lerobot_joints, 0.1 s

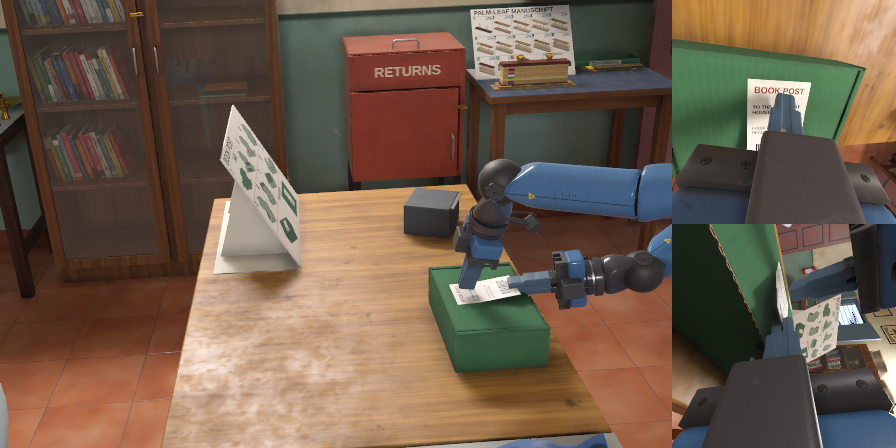R joints -23 -14 85 -105 -34 23, 514 -162 89, 98 -18 -14, 13 -2 99, 0. L joints -33 41 46 8 -71 30, 602 -162 105, 16 -26 -95, -5 -97 26, 0. Torso joints 737. Base. Camera 915 1076 788, -6 -91 -41, -100 8 -4
{"right_j1.pos": -23.2, "right_j2.pos": -14.1, "right_j3.pos": 84.8, "right_j4.pos": -104.9, "right_j5.pos": -34.3, "right_j6.pos": 22.9, "right_grip.pos": 0, "left_j1.pos": -33.4, "left_j2.pos": 41.1, "left_j3.pos": 45.8, "left_j4.pos": 7.8, "left_j5.pos": -70.6, "left_j6.pos": 30.2, "left_grip.pos": 0, "t1.pos": 736.7, "forward.pos": 0.0, "left.pos": 0.0, "turn_left.pos": 0.0}

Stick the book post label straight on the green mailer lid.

{"right_j1.pos": -23.1, "right_j2.pos": -14.1, "right_j3.pos": 84.9, "right_j4.pos": -104.7, "right_j5.pos": -34.2, "right_j6.pos": 22.7, "right_grip.pos": 0, "left_j1.pos": -33.3, "left_j2.pos": 41.6, "left_j3.pos": 42.9, "left_j4.pos": 7.9, "left_j5.pos": -68.2, "left_j6.pos": 29.9, "left_grip.pos": 0, "t1.pos": 736.7, "forward.pos": 0.0, "left.pos": 0.0, "turn_left.pos": 0.0}
